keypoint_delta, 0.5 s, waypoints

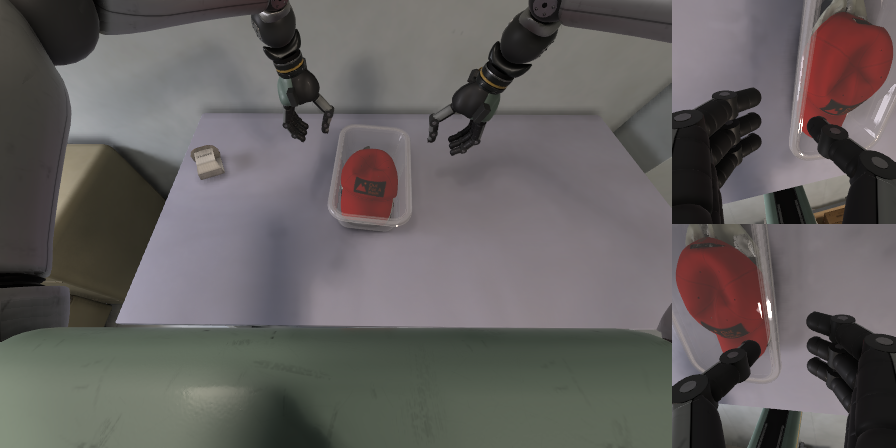R 266 437 488, -23 97 3, 97 23 -12, 40, tips 0 -30 145, 23 28 147, 0 28 147, -23 28 147. L -58 438 531, 23 97 -2, 97 -23 -12, 40, tips 0 30 145, 23 -28 146, 0 -28 147, -23 -27 147. Base. Head 0 60. Camera 1413, 0 87 50, 100 0 0

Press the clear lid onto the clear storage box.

done
